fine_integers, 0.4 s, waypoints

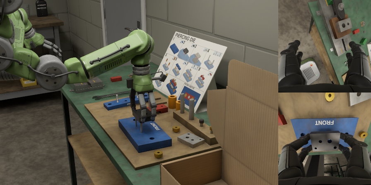R 490 -204 100, 0 0 -100, -6 -100 0, 71, tips 18 -42 146, 18 45 147, -18 45 147, -18 -41 146. L 287 521 166, 44 21 -87, 86 -38 34, 126, tips 18 74 147, 18 -74 147, -18 -74 147, -18 74 147. Base. Camera 14 -1324 616, 36 87 -34, 92 -40 -4
48987,-20366,10017,-31366,950,-25,7067,1842,-4182,14648,1842,4485,14685,-1842,4521,14682,-1842,-4132,14633,28674,52110,16620,24272,16954,7685,12610,1842,7400,14657,1842,-7408,14654,-1842,-7408,14654,-1842,7408,14653,0,0,0

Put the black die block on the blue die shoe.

48856,-20257,9409,-31519,1196,-80,5577,1843,-3056,14471,1842,2410,14469,-1842,2434,14468,-1842,-1947,14230,28729,52147,16584,24266,16953,7679,12610,1842,7402,14657,1842,-7410,14652,-1842,-7410,14652,-1842,7410,14653,70,-15,-1
